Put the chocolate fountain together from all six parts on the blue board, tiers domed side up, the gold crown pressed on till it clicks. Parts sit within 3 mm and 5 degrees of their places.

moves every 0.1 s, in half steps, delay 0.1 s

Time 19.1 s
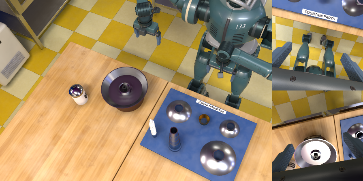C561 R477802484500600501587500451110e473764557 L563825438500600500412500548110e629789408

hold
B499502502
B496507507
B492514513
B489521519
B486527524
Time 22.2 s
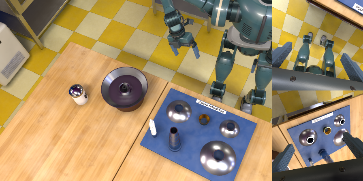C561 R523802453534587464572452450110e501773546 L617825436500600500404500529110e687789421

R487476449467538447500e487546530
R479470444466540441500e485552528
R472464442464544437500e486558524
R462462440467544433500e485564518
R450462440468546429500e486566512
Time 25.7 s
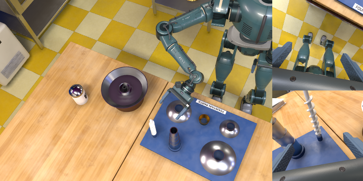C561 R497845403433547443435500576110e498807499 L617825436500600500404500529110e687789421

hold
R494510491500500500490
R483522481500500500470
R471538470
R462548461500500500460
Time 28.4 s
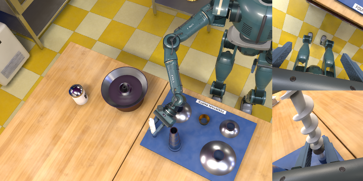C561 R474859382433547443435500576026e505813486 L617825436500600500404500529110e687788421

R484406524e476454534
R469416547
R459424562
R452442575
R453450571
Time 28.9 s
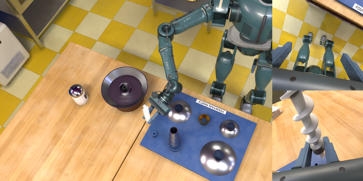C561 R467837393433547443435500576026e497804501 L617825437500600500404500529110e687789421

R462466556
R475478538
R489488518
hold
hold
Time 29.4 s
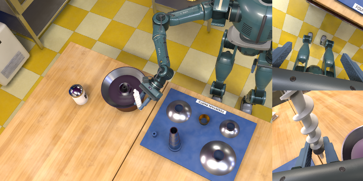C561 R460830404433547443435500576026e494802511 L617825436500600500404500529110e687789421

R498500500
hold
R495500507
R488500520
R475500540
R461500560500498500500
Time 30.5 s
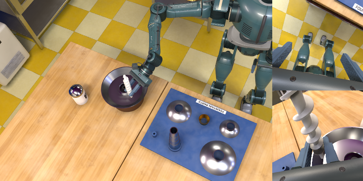C561 R444830428433547443435500576026e492805536 L617825436500600500404500529110e687789421

R455504569
R469510549
R483522527
R494524509
R498514502
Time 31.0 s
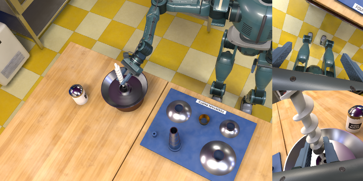C561 R435834442433547443435500576026e493807546 L617825437500600500404500529110e687789421

hold
hold
R504508503500500498500
R505516507
R503514507
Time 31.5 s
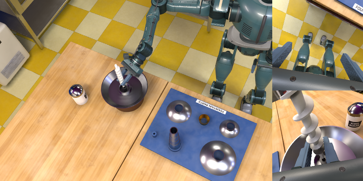C561 R436836442434548443435500576026e493807546 L617825436500600500404500529110e687789421

hold
R500506500
R500512500
R500516500
R500518500
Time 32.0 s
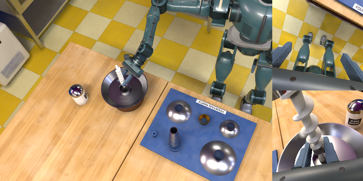C561 R436839443434548443435500576026e493807547 L617825436500600500404500529110e687789421

R500520500
R500524500
R500526500
R500524498
R500516500
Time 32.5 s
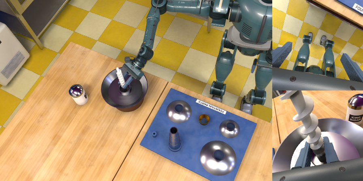C561 R436845443434548443435500576026e493808546 L617825436500600500404500529110e687789421

hold
hold
R500502500500500500513
hold
hold
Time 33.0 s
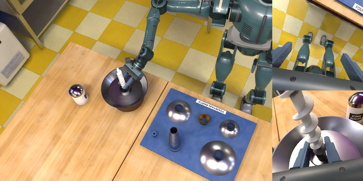C561 R436846443433548442435500576039e493808546 L617825436500600500404500529110e687789421

hold
hold
hold
hold
hold
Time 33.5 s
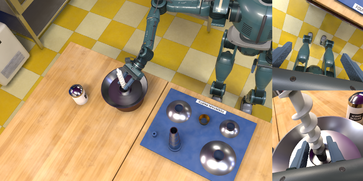C561 R436846443433548442435500576039e493808546 L617825436500600500404500529110e687789421

hold
hold
R512496510500500498503
R530494526500500498510
R552492540502500498500
R572492539502500498506
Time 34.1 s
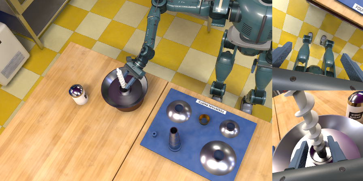C561 R440845446434548443435501576049e494808552 L617825436500600500404500529110e687789421

R580494508502498498500
R582498472502498498504
R576504436
R571506417500498500503
R569506411e484492404 Le502500500
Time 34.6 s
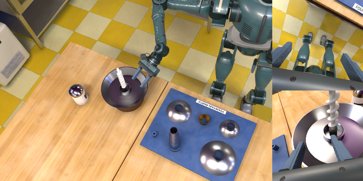C561 R461844441435550443434500575061e493808544 L617825437500600500404500529110e687789421

R566506412500498500503
R567502410
R568510412500498500503
R568508412500496500500
R568506412500496500503
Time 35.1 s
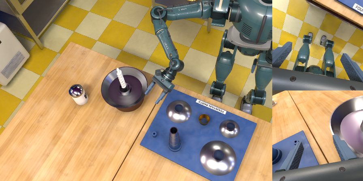C561 R479846417436550441432500574067e492806517 L617825436500600500404500529110e687789421

R568506412
R569506411500498500503e534496400
R568506412e542498402
R568504412500498500503e549498405
R566506416
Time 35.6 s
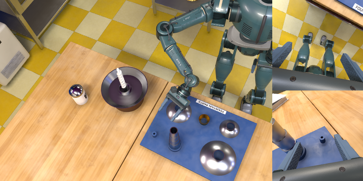C561 R497848393437550440431500572076e502806490 L617825436500600500404500529110e687789421

R561504421500496500500
R548506437
R532504459
R516500480
hold
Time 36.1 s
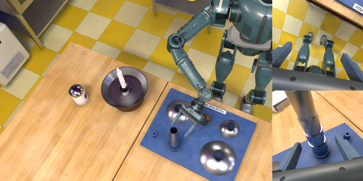C561 R509849376438550439430500571076e512807477 L617825436500600500404500529110e687789421

hold
hold
hold
R488510488500500500497
R476522475500500498490
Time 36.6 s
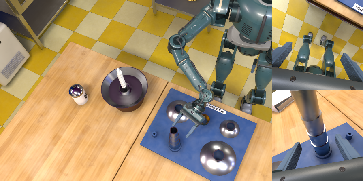C561 R509849376438550439430500571076e513808476 L617825436500600500404500529110e687789421

R467530466
R466532464500498500492
R469526468
R474520475500500500500
R484508485
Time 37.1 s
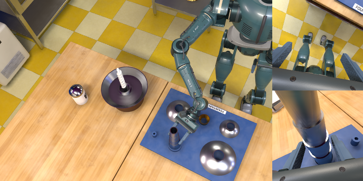C561 R501856368439550439429500571059e517812472 L617825436500600500404500529110e687789421

hold
hold
R500500502500500500460
R500500500500500500460
R500500500500500500460
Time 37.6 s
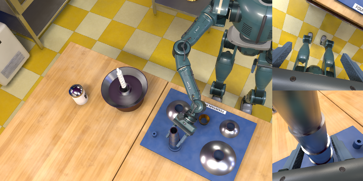C561 R499857367439551439430500571051e518813472 L617825436500600500404500529110e687789421

R500500500500500500460
R500500500500500500490
R500500500500500500490
R500500500500500500490
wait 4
R500484500
R500464500
R500432502
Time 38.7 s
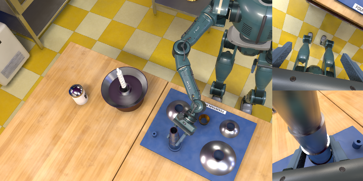C561 R499854366439551439430500571047e517811472 L616825436500600500404500529110e687789421

R497414508
R485402518e478448522
R472404532
R459412548
R451422558500502500500
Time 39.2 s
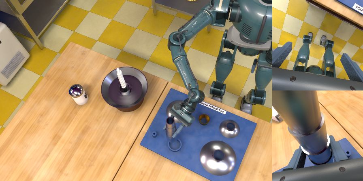C561 R494831373439551439430500571047e510800480 L617825436500600500404500529110e687789421

R447430562
R447430562
R446432564500502500500
R444430565500504502500
R444432563
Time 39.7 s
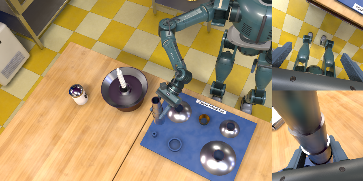C561 R480813390438551441431500572047e500794496 L617825436500600500404500529110e687789421

R444430563
R446430564500502500500
R448432564
R446432564498502500500e489482551
R444432563
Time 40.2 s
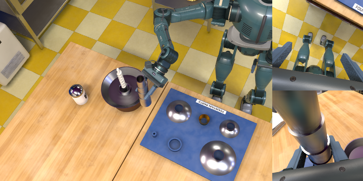C561 R465795407437551441432500573047e496790511 L617825436500600500404500529110e687789421

R444430563500502500500
R447432562
R449434560500504500500
R453440557
R464452544
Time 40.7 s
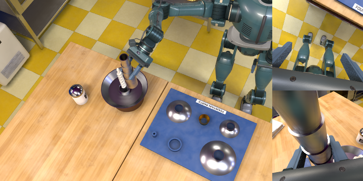C561 R451777423436551443434500575047e495788519 L617825436500600500404500529110e687789421

R476466530
R489482514
hold
hold
hold
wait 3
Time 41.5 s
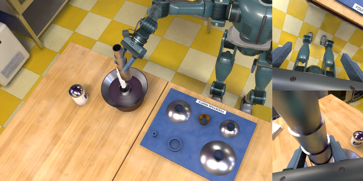C561 R447773427436551443434500575047e495787521 L617825436500600500404500529110e687789421

hold
R494498511
R481498525
R466498545500502502500
R456498555
R456504553500502500500
R464512544
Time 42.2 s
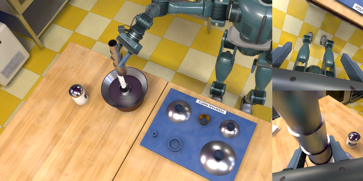C561 R440774437435550443434500575047e493790527 L616825436500600500404500529110e687789421

R477526528
R490538512
R500540502
R502536500
R502528500
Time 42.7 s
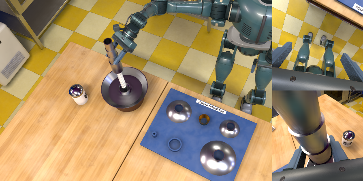C561 R435782442435550444435500576047e492796533 L616825436500600500404500529110e687789421

R502526502
R502530500
R502540500
R500562500
R500582500
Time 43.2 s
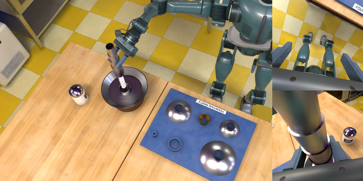C561 R435792442435550444435500576047e492800537 L617825436500600500404500529110e687789421

R500596502
R502598500
R502594500
R502590500
R502572502
